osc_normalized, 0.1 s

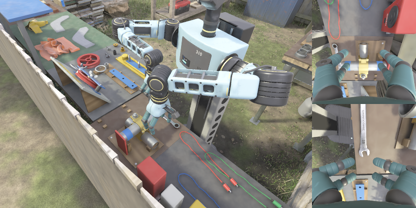R 299 -79 107, 2 0 -100, 98 18 2, 33, tips 19 -25 109, 19 24 109, -19 25 110, -19 -25 109. L 435 174 216, 0 0 -100, 98 18 0, 70, tips 18 43 131, 19 -43 132, -19 -43 131, -19 43 132. Base. Camera 714 557 809, -40 -57 -72, -83 55 2

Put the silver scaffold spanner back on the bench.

done
